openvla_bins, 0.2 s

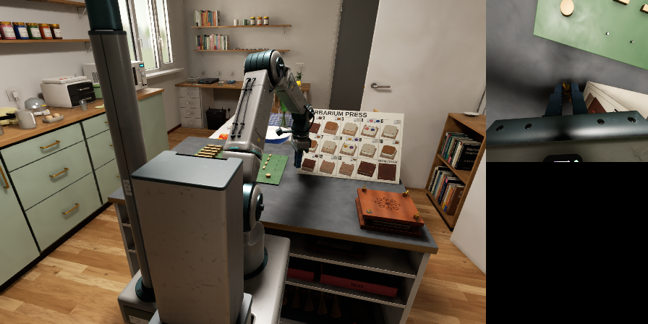R 232 8 1152, 0 91 42, -8 -42 90, 14. Base. Camera 560, -1 -91 -42

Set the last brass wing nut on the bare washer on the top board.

147 138 90 128 110 118 0 128 128 128
